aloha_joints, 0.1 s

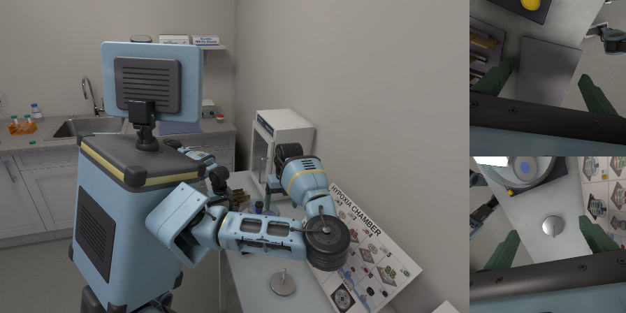R joints 131 71 -94 125 -74 100 3, 363 -330 264, 0 1 -100, 78 -63 0, 90. L joints 90 15 -93 103 71 -85 156, 390 2 18, 1 -2 -100, -92 39 -2, 99. Torso joints 470. Base. Camera -279 -670 850, 66 58 -49, 67 -74 2
[1.573, 0.268, -1.629, 1.793, 1.236, -1.484, 2.718, 0.90, 2.278, 1.247, -1.636, 2.173, -1.288, 1.748, 0.055, 0.81, 0.470, 0.000, 0.000, 0.000]

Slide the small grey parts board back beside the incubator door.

[1.570, 0.267, -1.631, 1.791, 1.233, -1.481, 2.716, 0.90, 2.278, 1.247, -1.636, 2.173, -1.288, 1.748, 0.055, 0.81, 0.470, 0.000, 0.000, 0.000]
